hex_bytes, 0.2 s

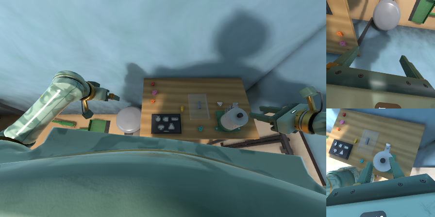R 368 440 172, -30 81 51, 87 0 50, 45. L -272 507 272, 5 94 33, -99 1 12, 110. Base. Camera 670, 0 92 39, 100 0 0

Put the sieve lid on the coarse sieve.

814803797800800800978800800800800800800000800800800
